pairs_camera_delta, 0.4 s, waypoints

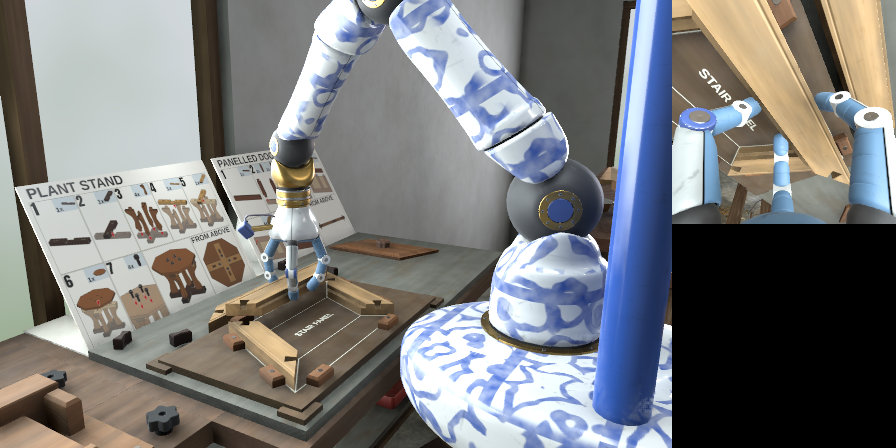R -72 111 987, 1 97 23, 3 -23 97, 56, tips 0 -35 145, 38 21 146, -26 11 145. Base. Camera 1209, -1 -97 -23

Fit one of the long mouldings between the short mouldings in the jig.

position x=-1 y=+8 z=+4 rotation rx=-0.3 ry=-0.9 rz=+0.2 grip=-15 thumb thumb_x=+0 thumb_y=+4 thumb_z=-1 index index_x=-14 index_y=-8 index_z=-3 middle middle_x=+9 middle_y=+2 middle_z=-2 | base forward=+0 left=+0 turn_left=+0.0
